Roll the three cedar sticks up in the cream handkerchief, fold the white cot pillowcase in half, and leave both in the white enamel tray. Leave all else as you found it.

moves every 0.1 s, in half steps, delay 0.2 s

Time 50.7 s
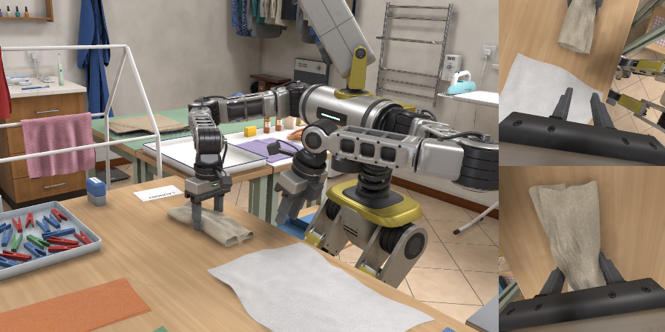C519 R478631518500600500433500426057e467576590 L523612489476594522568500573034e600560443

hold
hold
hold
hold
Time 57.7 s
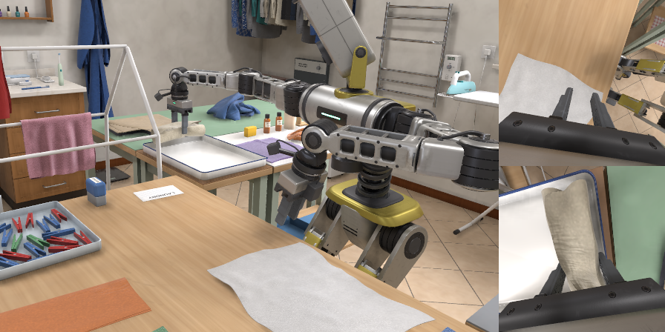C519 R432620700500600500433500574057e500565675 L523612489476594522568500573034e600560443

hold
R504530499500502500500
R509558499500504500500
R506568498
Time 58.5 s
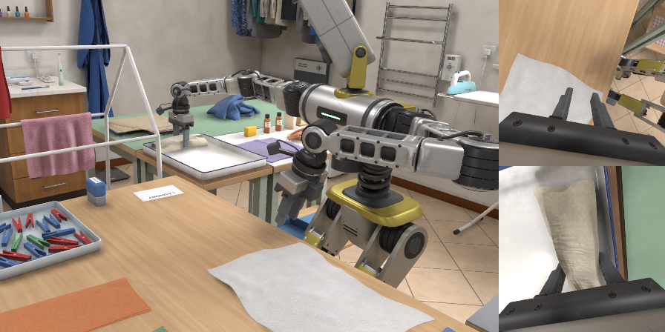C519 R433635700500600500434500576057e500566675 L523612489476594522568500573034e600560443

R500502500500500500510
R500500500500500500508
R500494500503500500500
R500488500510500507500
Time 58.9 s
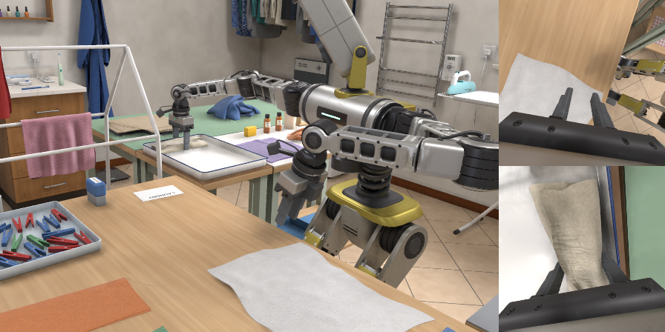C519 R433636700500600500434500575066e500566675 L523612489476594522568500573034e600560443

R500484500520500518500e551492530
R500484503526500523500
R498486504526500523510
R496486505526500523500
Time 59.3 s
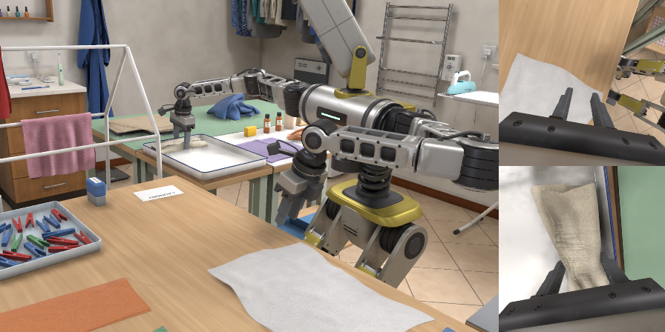C519 R433632700487598516436479574065e509564680 L523612489476594522568500573034e600560443

R491486509526500523518
R486488515519500516500
R483492517509500509500
R483496517503500505500
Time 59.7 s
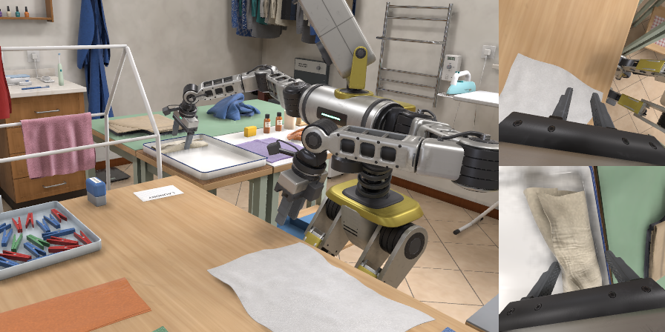C519 R432630702474592531440460569085e516562682 L523611489476594522568500573034e600560443

R489498515
R496498505
R502498496
R507496493499500498500
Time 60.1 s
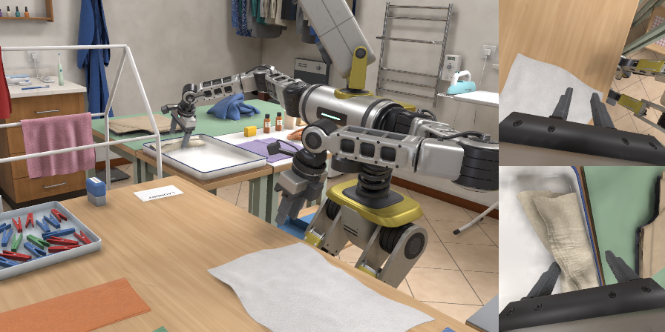C519 R429629705472591532441458568085e514562682 L523612489476594522568500573034e600560443

R509496491498500497500
R507498493
hold
hold
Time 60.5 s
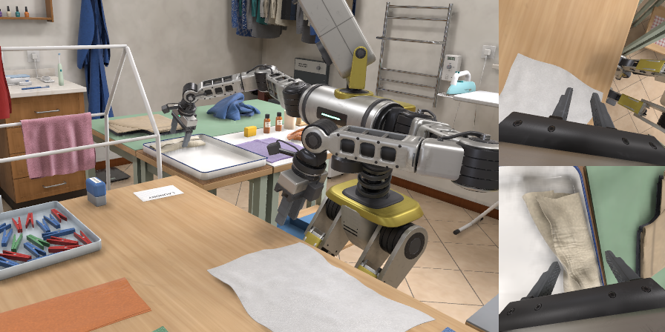C519 R430628703473591531440459569085e515561682 L523612489476594522568500573034e600560443

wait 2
R500466500
R500432500e512498504
R504412492500496500500e513502505 L498500501
R507410478499492498497 L492500503
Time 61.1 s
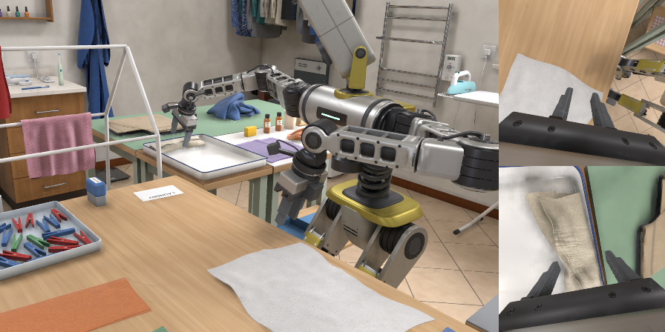C519 R431621703473591531440459569085e517561682 L523612489476594522568500573034e600560443

R516434450499482496500 L483498510500496500500
R525464418501472492500 L474498516500492500500e467486502
R531486402501466492500 L471496518500492500500
R533498398501464492495 L468496518500492500503
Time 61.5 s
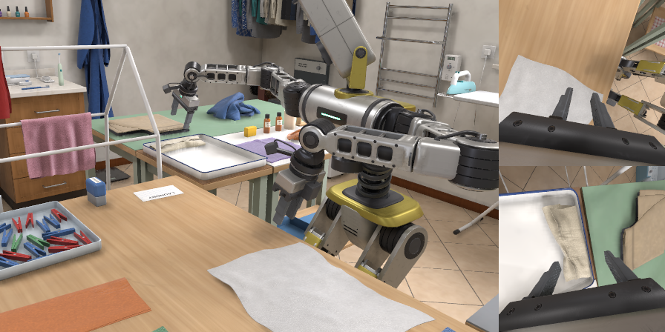C519 R433607695472592528432461562082e521560684 L521611491475594522566500575034e596559443

R533502398500464490500e511500502 L468496518500490500500
R532504396499464491500e503504500 L468498518500490500500
R532504396499464491500e497504500 L469498519501492502500
R529502396500464490495 L469498519501492502500
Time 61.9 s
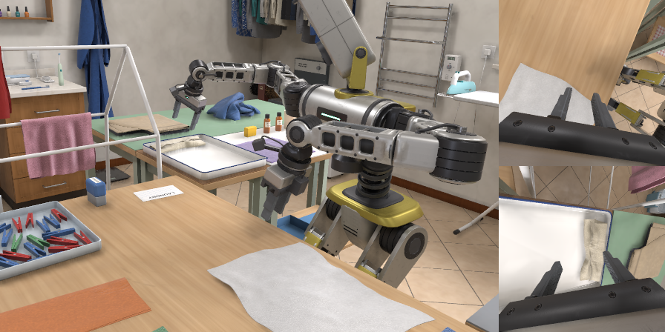C519 R440606673472593522416465541077e524559684 L514611494474595520561500579037e587557444

R522502393501462492500 L468496520500490500500
R515502394501462492497 L467496519500490500500
R508502394504462492500 L467496519500490500500
R500502392505462494500 L468498520501490502503
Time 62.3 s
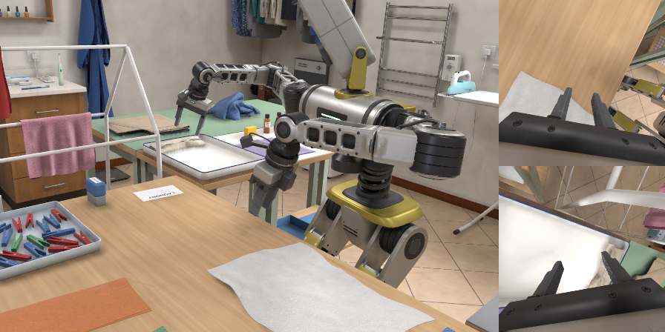C519 R446606650472595515406470515069e519560683 L507610499473594518555500583037e579556446

R492502395505462494500 L466496522501492502500
R486500397505462494495 L467496519500492500500
R477500399508462494500 L467496519498490501500
R472502398509462496497 L468498520498490501500
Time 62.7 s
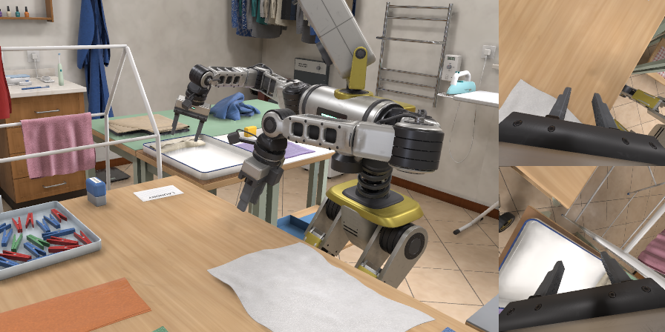C519 R446606627473596511404475486064e502564676 L500609503471594517550500587040e570555449

R470502399508462497500e414524431 L468498520500490500500
R470500399508462497497e422514425 L467496519501492502500
R470498399508462497500e429514418 L467496519501492502500
R470500399508462497500 L468498520500490500503
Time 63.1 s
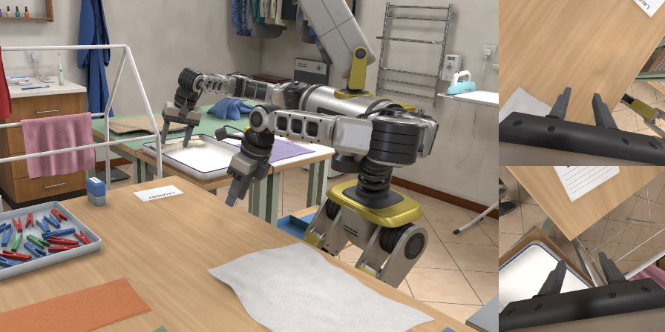C519 R439607601474596509413481454058e482569661 L491608508470594514542500591040e562553453

R471502400508464497500 L468496520500490500500
R471500400508464497495 L469496519501490502500
R473498399508462497500 L468496518501492502500e472490522
R473500399509462499497 L467498519500492500500
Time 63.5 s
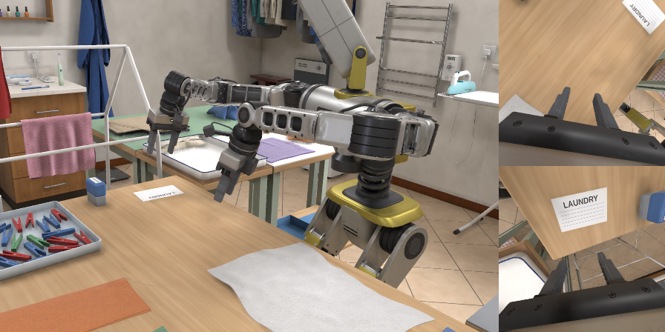C519 R433607582474596508427486433053e470572641 L485608512469594512536500593043e555552457

R471500400509462499500 L468498520500490500500
R470500399508462497500 L469498519500490500500
R470500399508462497500 L468496518501490502500
R472500402508464497495 L468496520501492502500
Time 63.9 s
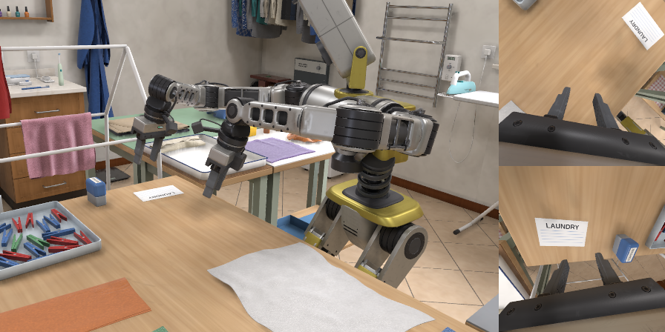C519 R427607560474596507449493414050e464570619 L478607516468594510529500596043e548551463

R478500420506470498500 L473498517498494501500
R483500441504478499500 L481498511498494501500
R488498462503486500500 L489498508
R493498476500490500500 L493498505500498500500
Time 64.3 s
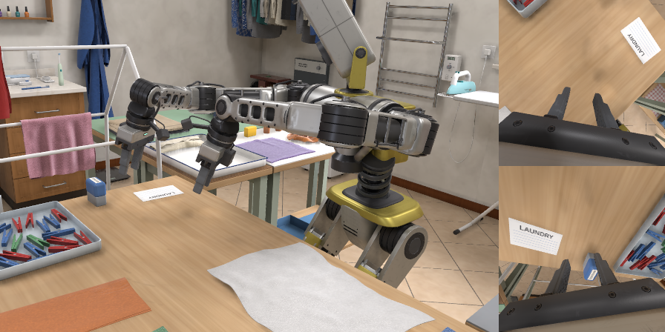C519 R421607539475597507473500404045e464568600 L471607520467594508523500597043e543551468

R495500489 L497500502
L498500501
hold
hold
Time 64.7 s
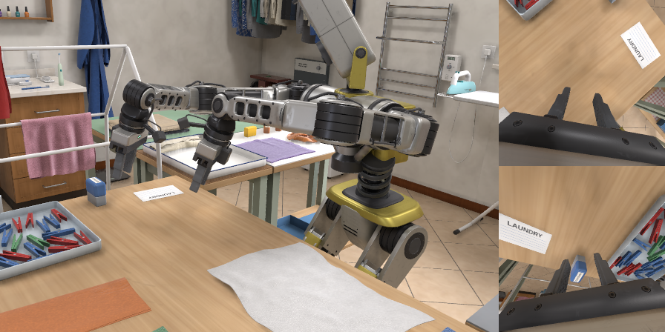C519 R420606536475597506478500402045e465567596 L470606521467594507522500598043e543550469

hold
hold
R501502502
hold
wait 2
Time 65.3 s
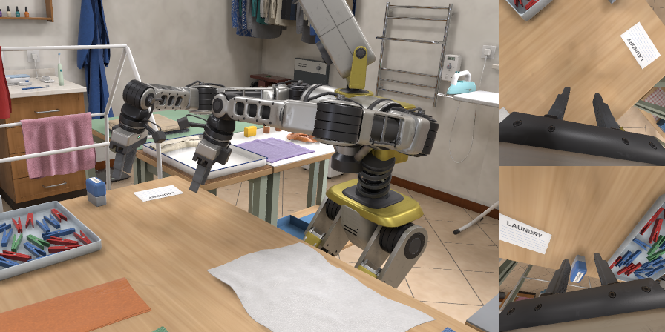C519 R420607536475597506478500403045e465567597 L470606521467594507522500597043e543550469

B499500503
B499500510
B499500520
R500500497 B498500530
L500500497 B497500540
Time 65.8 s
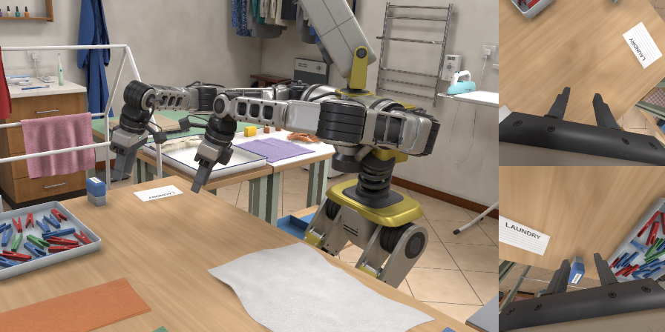C519 R421607532475597505481500402045e464567594 L472606518467594506519500598043e546550468

B497500549
R500500497 B497500556
R500500497 B496500563
B496499569
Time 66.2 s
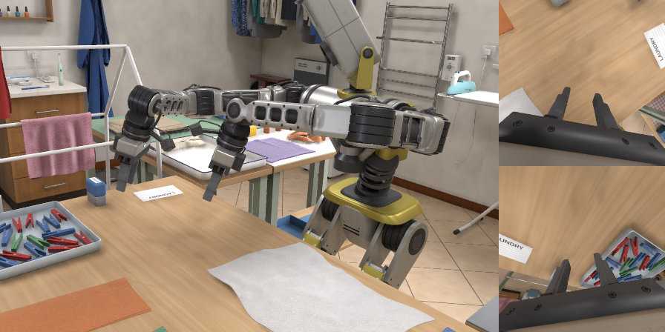C519 R430607510474597501495500400045e464567577 L482606503466594501505500600043e562550465

B496499574
R500500500 L500500500 B496500577
L502500499 B495500579
B495500579
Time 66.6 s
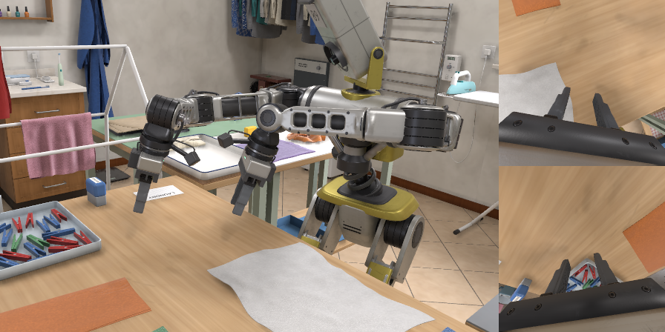C519 R449607479475597495517500402045e467567552 L501606485466594494483500598043e588550465

B495500577
B496500574
B496499571
B496499566
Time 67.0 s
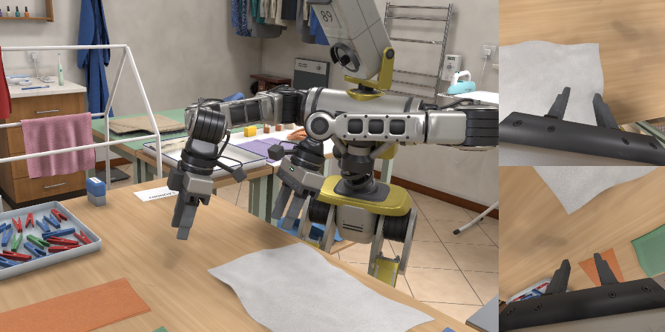C519 R476607452476597490540500408045e476567528 L525606470469594486460500592043e614550472

B496500559
B497500551
B497500543
L497500500 B498500534
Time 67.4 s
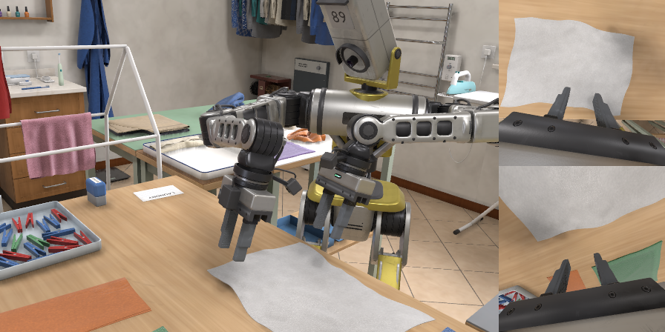C519 R503607435479597485558500418045e487567511 L548606463472594480442500582043e633551481

R498500501 L498500501 B499500524
B499500513
R496500501 L497500500
R497500502
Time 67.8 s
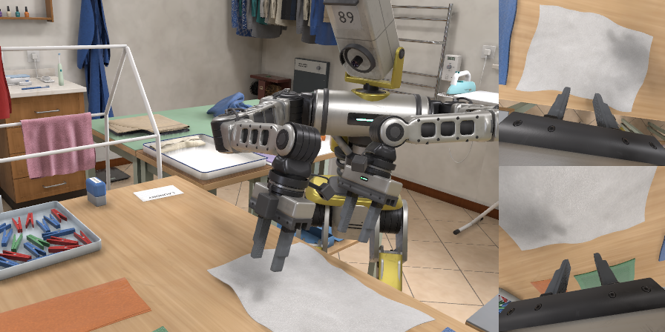C519 R512607431480597484563500422045e492567504 L555606462474594478437500578043e640550486

L498500501
hold
hold
R498522501 L498522501
R496542501500502500500 L498544504500502500500
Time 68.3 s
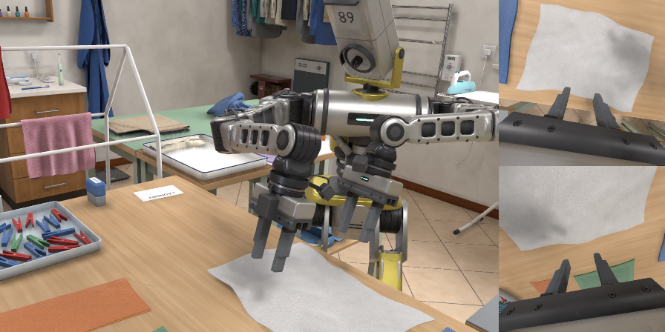C519 R511607432480597484563500422045e492567505 L555606462474594478437500578043e640550486

R493546500 L498548504
R496536501 L498538501
R497526502 L500526503
R497516500 L500516500
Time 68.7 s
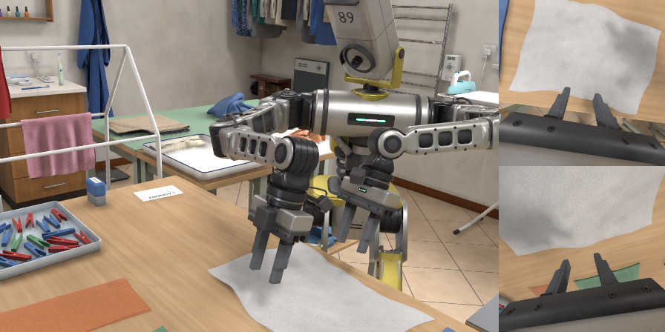C519 R511615432480597484562500421045e490571505 L554615462473594479438500578043e640555485

R497508500 L500508500
hold
R500500500
hold
